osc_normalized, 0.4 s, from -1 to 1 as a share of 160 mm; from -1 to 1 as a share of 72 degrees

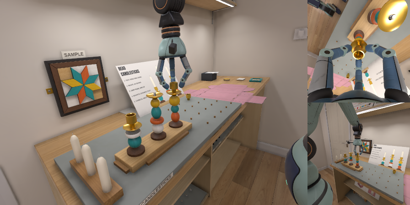R 405 -1 1002, -1 0 -100, 99 16 -1, 40, tips 0 -28 146, 24 14 147, -24 14 146. Base. Camera 87 421 1109, 68 -67 -31, -72 -69 -9

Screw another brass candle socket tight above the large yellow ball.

[0.001, -0.001, 0.002, 0.007, -0.004, 0.667, 0.44, 0.000, 0.000, 0.000, 0.000, 0.000, 0.000, 0.000, 0.000, 0.000, 0.000, 0.000, 0.000]
